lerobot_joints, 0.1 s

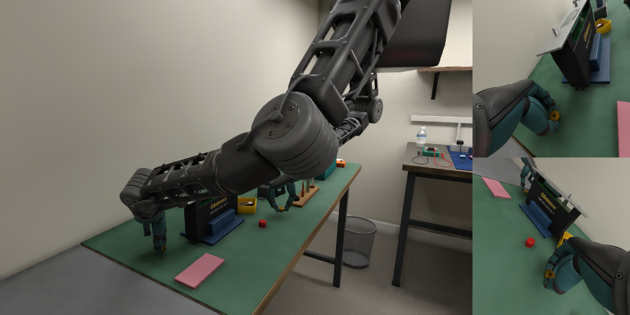R joints -19 31 -53 113 -31 -56 62, 239 -76 33, 0 0 -100, 98 17 0, 15, tips 15 31 124, 23 61 125, 6 61 125, -10 43 56. L joints 20 33 -38 68 74 -48 -61, 516 238 25, -1 1 -100, -50 87 1, 13, tips 14 -32 124, 25 -62 126, 6 -56 124, -10 -43 56. Torso joints 623. Base. Camera 125 817 432, 28 -93 -24, -96 -29 -1
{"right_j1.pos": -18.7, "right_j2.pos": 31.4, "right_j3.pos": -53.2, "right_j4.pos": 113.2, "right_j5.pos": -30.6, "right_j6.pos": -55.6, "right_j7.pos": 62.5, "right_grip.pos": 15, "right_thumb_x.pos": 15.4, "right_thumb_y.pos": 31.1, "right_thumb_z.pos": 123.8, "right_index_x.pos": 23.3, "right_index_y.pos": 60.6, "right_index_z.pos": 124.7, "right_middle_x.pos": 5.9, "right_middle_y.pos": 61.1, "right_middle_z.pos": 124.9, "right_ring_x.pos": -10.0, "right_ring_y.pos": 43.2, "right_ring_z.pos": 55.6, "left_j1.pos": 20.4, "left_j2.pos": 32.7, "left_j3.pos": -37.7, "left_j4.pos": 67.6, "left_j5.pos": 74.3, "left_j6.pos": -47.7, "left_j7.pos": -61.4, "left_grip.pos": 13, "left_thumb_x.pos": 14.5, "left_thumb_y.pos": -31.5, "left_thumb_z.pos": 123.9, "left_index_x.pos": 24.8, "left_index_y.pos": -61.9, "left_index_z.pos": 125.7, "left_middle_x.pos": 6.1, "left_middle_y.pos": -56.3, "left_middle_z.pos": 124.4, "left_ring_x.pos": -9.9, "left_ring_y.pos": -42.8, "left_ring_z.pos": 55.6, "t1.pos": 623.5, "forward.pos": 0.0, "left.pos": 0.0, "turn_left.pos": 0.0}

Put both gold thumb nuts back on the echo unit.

{"right_j1.pos": -14.5, "right_j2.pos": 35.9, "right_j3.pos": -55.1, "right_j4.pos": 117.6, "right_j5.pos": -22.1, "right_j6.pos": -54.2, "right_j7.pos": 53.4, "right_grip.pos": 0, "right_thumb_x.pos": 16.4, "right_thumb_y.pos": 45.9, "right_thumb_z.pos": 119.0, "right_index_x.pos": 22.0, "right_index_y.pos": 53.3, "right_index_z.pos": 122.1, "right_middle_x.pos": 5.6, "right_middle_y.pos": 54.2, "right_middle_z.pos": 122.1, "right_ring_x.pos": -10.0, "right_ring_y.pos": 43.3, "right_ring_z.pos": 55.6, "left_j1.pos": 19.0, "left_j2.pos": 34.8, "left_j3.pos": -37.1, "left_j4.pos": 73.2, "left_j5.pos": 71.9, "left_j6.pos": -47.3, "left_j7.pos": -54.7, "left_grip.pos": 0, "left_thumb_x.pos": 17.0, "left_thumb_y.pos": -48.3, "left_thumb_z.pos": 118.8, "left_index_x.pos": 22.6, "left_index_y.pos": -51.3, "left_index_z.pos": 122.3, "left_middle_x.pos": 6.3, "left_middle_y.pos": -51.1, "left_middle_z.pos": 122.0, "left_ring_x.pos": -9.8, "left_ring_y.pos": -42.8, "left_ring_z.pos": 55.5, "t1.pos": 623.6, "forward.pos": 0.0, "left.pos": 0.0, "turn_left.pos": 0.0}
